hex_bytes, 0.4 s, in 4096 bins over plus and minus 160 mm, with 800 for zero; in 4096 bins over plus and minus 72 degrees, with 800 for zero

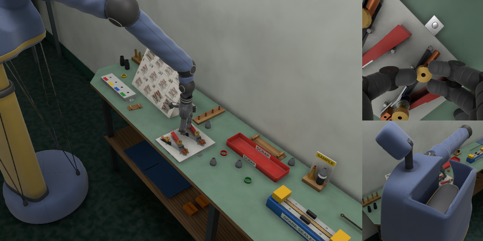R 46 1127 1328, -1 100 -1, 20 2 98, 14, tips 0 -19 158, 15 16 161, -15 17 160. Base. Camera 1163, 2 63 78, 100 -2 0

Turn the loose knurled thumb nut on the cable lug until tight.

80B8048027F7806CA0FFF800800800800800800800800800800800800
